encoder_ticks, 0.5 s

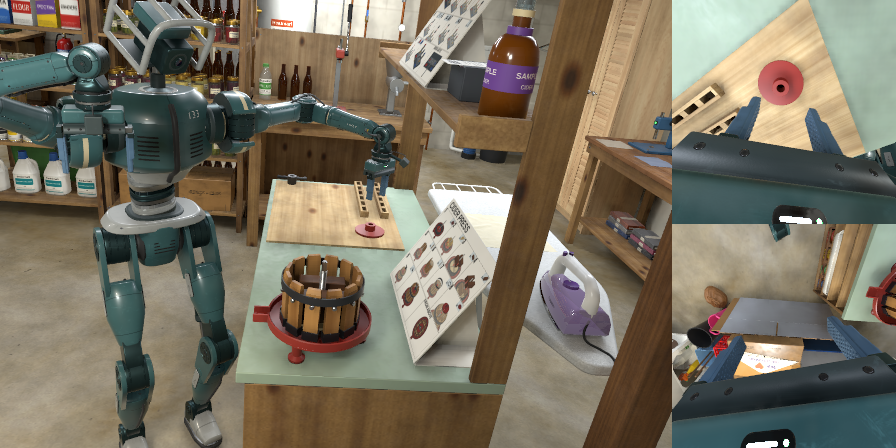R joints 133 53 -100 107 -58 106 -109, 372 -239 409, 0 0 -100, 26 97 0, 110. L joints 89 114 -95 88 -89 84 -13, 202 668 154, 1 -1 -100, 22 -97 1, 61. Torso joints 436. Base. Camera 1501 -473 798, -73 55 -41, 57 82 9
3560,2656,910,3268,1388,3253,809,110,3063,3346,968,3047,1040,3009,1894,61,436,0,0,2048

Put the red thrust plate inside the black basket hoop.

3560,2654,914,3265,1389,3258,809,110,3056,3321,829,3009,1058,2861,1875,61,434,0,0,2048
